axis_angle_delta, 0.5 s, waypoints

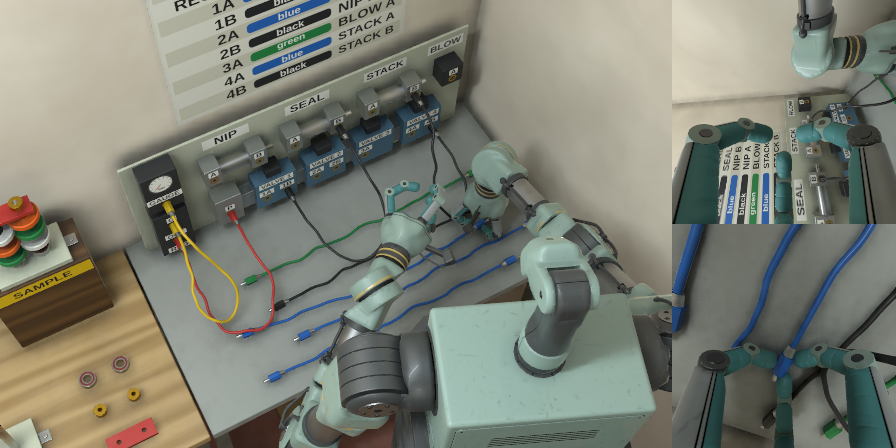R 580 -87 0, 0 0 -100, 90 44 0, 20, tips 0 -17 133, 17 10 133, -15 9 133. L 490 64 305, 87 -50 -1, -22 -37 -90, 29, tips 0 23 133, 19 -11 132, -19 -11 132. Base. Camera -430 302 1761, 51 -4 -86, -8 -100 -1

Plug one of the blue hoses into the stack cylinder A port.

right position: -0.6 -0.4 -0.4; rotation: -0.30 0.84 -0.45 0.1; gripper: 0.0; thumb: 0.0 0.8 -0.5; index: -1.3 -0.9 -0.8; middle: 1.4 -0.9 -0.8
left position: 0.1 0.0 -0.1; rotation: 0.34 0.93 -0.10 0.1; gripper: 2.9; thumb: 0.0 0.0 0.0; index: 0.0 0.0 0.0; middle: 0.0 0.0 0.0
base: 0.0 0.0 0.0
